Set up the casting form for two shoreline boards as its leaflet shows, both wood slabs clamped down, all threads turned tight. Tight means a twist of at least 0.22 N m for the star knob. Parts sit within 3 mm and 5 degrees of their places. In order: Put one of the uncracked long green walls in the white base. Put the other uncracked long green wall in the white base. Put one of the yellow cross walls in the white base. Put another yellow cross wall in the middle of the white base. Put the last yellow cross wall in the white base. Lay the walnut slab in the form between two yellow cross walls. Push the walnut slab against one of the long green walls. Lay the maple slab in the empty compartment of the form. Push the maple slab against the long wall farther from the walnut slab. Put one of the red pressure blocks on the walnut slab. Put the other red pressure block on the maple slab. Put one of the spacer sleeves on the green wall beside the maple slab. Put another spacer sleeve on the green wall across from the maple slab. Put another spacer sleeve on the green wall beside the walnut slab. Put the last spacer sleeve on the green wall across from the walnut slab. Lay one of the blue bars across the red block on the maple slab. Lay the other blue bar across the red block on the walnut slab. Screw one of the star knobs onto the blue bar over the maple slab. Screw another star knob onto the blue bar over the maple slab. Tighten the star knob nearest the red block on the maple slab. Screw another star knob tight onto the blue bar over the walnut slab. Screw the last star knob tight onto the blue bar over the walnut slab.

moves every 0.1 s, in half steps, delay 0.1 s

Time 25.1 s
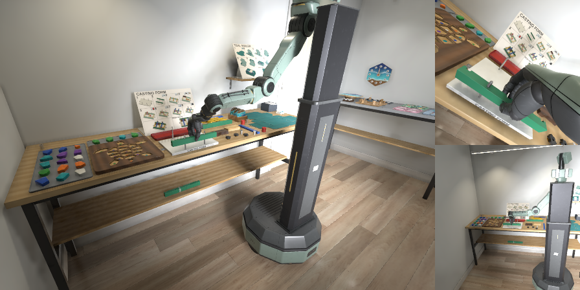C523 R474609524492599510442487580016t520537648i530573650m508572649r486551567e568537546

R502524500
R502512500
hold
hold
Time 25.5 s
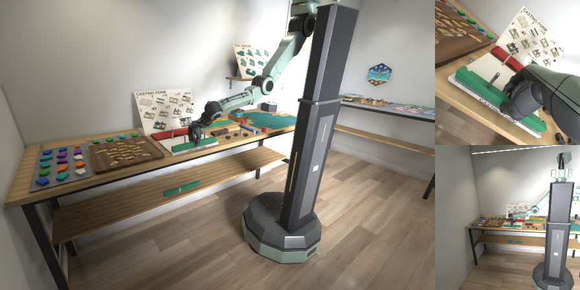C523 R474613524492599510442487580016t520537648i530573650m508573649r486551567e567536545

Rt501522492i499489496m500491496
Rt500508498i500496499m500497499
Rt500499500i500501500m500501500
R500500500
Ri499501500m500501500
Rt500499500i500501500
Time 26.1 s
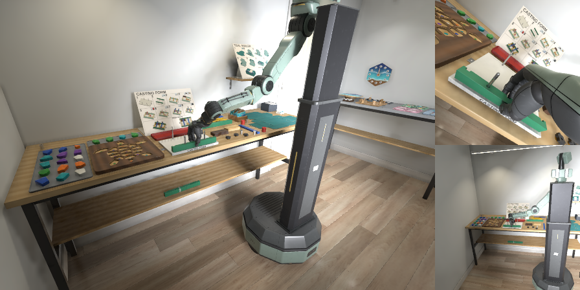C523 R474613524492599510442487580020t520535648i530574650m508574650r486551567e567536545

R500498500t500498500i500503500m500503500
R500494500t500493500i500508500m500508500r500499503
R502478500t500491500i500509500m500510500r500499506
R502456500t500494500r500499507
R500426502t500498500m500503500r501499507
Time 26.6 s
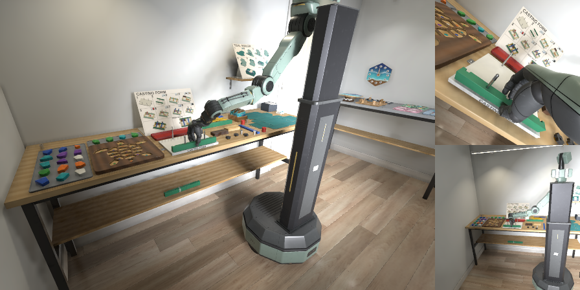C523 R474611524492599509442488580033t520529648i530581650m508581650r486550570e567537546

R501406504500498500500r501499506
R503418514500490498500r501498505
R505440526499480496500r500499503
R507466535497472496500
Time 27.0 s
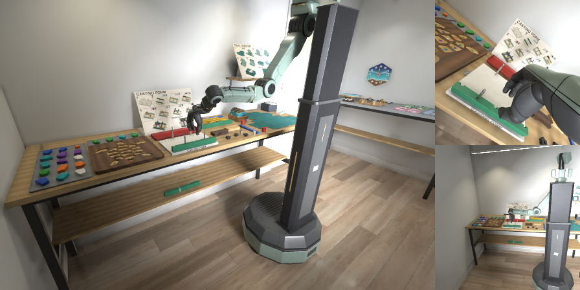C523 R474593525492599509439488578038t520527648i530584650m508585650r487549578e571541549

R510488541498466498500
R511502545498464498500
R511506545497464496500
R508506543497464496500
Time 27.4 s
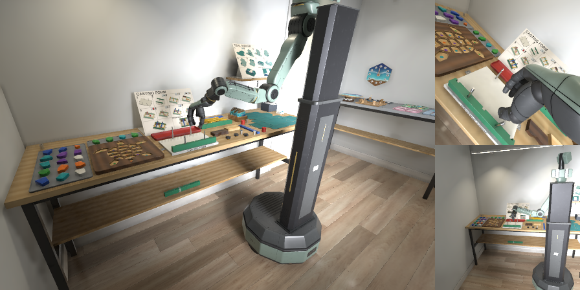C523 R476589535493600504419492558038t520527648i530584650m508585650r487548580e582551563

R508506541497464496500
R508506543497464496500
R508506543499466496500
R510506543499466496500
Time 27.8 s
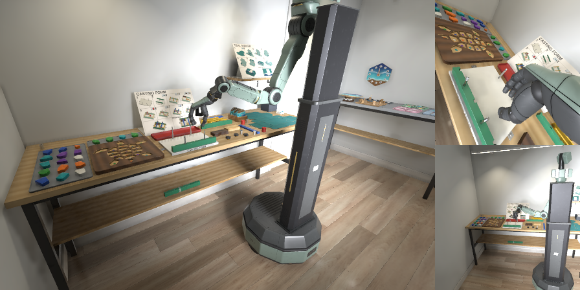C523 R478591543495600501407495536038t520527648i530584650m508585650r487548580e587555570

R510506541499464496500
R510506541499464496500
R508506541499464496500
R508506541499464496500
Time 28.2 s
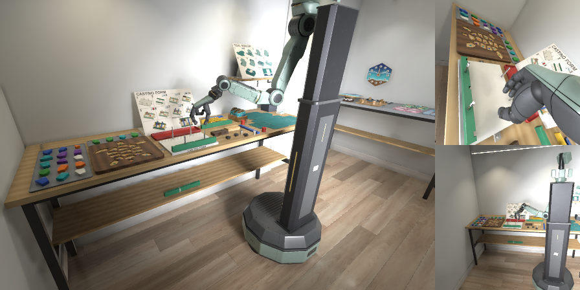C523 R480592552498600499400498510038t520527648i530584650m508585650r487548580e592557577

R508506541499466496500
R508506543501466496500
R510506541501464496500
R510506539501464494500
